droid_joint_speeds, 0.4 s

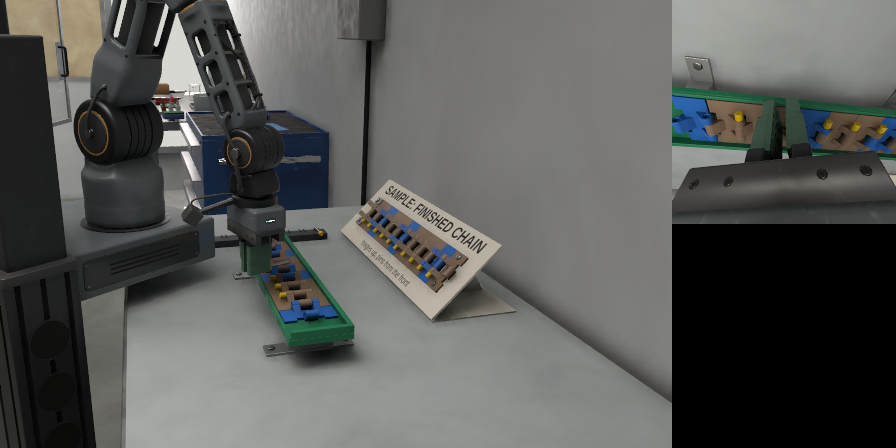R joints 82 17 139 1 25 -67, 101 -293 98, 1 1 -100, 27 96 1, 8. Torso joints 584. Base. Camera -567 -982 459, 75 59 -29, 62 -78 2

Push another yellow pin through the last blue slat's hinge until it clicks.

[0.53, 0.31, -0.34, -0.01, 0.01, 0.12, 1.00, 0.000, 0.000, 0.000, 0.000]
